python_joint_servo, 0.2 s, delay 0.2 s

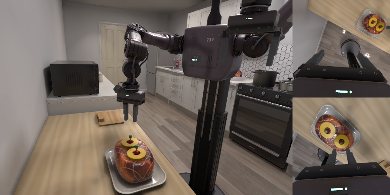R joints 99 15 -114 75 -72 14 127, 552 -78 214, 0 0 -100, 40 -92 0, 31. L joints -15 140 33 110 -78 47 137, 427 283 478, 0 0 -100, 0 -100 0, 110. Torso joints 842. Base. Camera 966 433 490, -68 -69 -27, -72 69 3
right.servo_j([1.727, 0.258, -1.982, 1.304, -1.252, 0.239, 2.217])
right.gripper.move(0.031)
left.servo_j([-0.269, 2.442, 0.577, 1.919, -1.357, 0.821, 2.396])
left.gripper.move(0.110)
torso.move(0.842)
base.move(0.000, 0.000, 0.000)

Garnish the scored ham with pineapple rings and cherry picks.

finish()
